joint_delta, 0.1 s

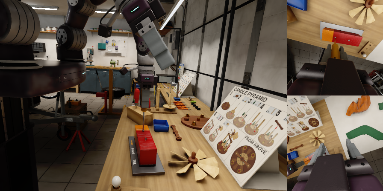R joints 11 -9 28 122 2 5 -2, 438 -263 380, 56 -10 -82, -18 -98 0, 70. L joints -24 24 34 95 0 25 32, 402 39 202, 1 0 -100, 14 -99 0, 27. Torso joints 871. Base. Camera 388 -634 386, 1 98 -22, 100 0 5

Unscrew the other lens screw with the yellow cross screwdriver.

R500501499499495501505500 L501501503500501495788473 B500500500
